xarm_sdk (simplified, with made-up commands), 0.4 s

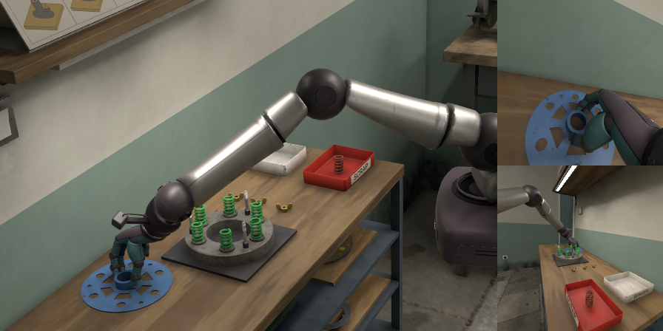R 776 237 860, 18 23 -96, 79 -61 0, 40, tips 15 19 124, 23 74 125, 6 74 125, -10 41 58, -22 41 53. Camera 80 1542 1815, 27 -85 -44, -96 -26 -8
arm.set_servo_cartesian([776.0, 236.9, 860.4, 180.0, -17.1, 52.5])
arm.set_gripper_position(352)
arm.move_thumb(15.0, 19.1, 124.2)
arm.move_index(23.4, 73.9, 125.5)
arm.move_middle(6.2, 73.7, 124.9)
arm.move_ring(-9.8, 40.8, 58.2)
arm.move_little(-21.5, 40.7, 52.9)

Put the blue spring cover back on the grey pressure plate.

arm.set_servo_cartesian([775.9, 236.4, 885.2, 180.0, -17.1, 52.5])
arm.set_gripper_position(224)
arm.move_thumb(17.2, 47.5, 117.1)
arm.move_index(21.7, 58.1, 122.1)
arm.move_middle(5.5, 60.7, 121.1)
arm.move_ring(-9.8, 42.0, 55.8)
arm.move_little(-21.5, 41.9, 50.6)
